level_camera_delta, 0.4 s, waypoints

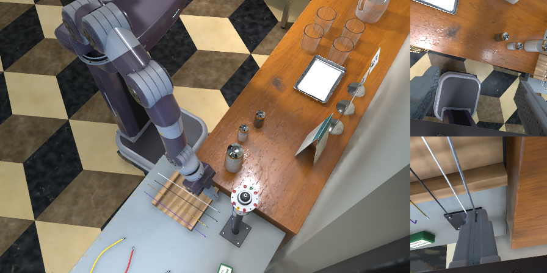R 3 1110 343, 43 85 -31, 59 0 81, 0. L 171 727 885, 12 91 -39, -49 -28 -82, 94. Base. Camera 1170, -2 89 45, 100 2 0

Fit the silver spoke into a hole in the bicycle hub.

R499499501499499500499 L500500501500500500500 B500500501
